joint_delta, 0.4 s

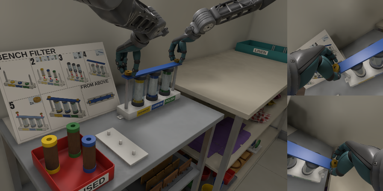R joints -18 48 -50 116 -28 -60 87, 261 -215 200, 1 -2 -100, 98 -17 1, 38, tips 15 20 124, 24 73 126, 6 73 125, -10 41 65. L joints -8 35 -63 111 -29 -66 81, 260 93 199, -1 -1 -100, -100 -5 1, 38, tips 14 -20 124, 24 -73 125, 6 -73 125, -10 -41 65. Torso joints 713. Base. Camera -325 630 487, 61 -66 -44, -70 -71 9

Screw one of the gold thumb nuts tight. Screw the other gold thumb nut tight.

R677659345479681841162499t500500500i500498500m500500500r500500500 L448298595405414225769498t501499500i500501500m500502500r500501500 B500500500
